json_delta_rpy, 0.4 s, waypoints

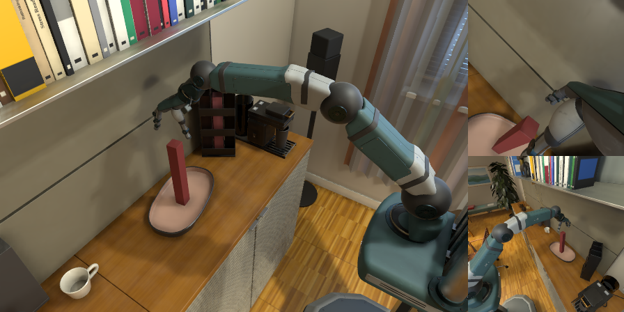R 776 163 1201, 0 5 -100, 99 13 1, 96, tips 15 -12 123, 21 102 125, 4 106 126. Camera 144 767 1852, 41 -62 -66, -83 -55 0

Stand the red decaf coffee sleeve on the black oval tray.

{"arm": {"position": {"x": -0.1, "y": -0.8, "z": 34.7}, "thumb": {"thumb_x": 0.0, "thumb_y": -0.8, "thumb_z": -0.2}, "index": {"index_x": 0.1, "index_y": 3.8, "index_z": -1.5}, "middle": {"middle_x": 0.1, "middle_y": 0.3, "middle_z": -0.1}}}
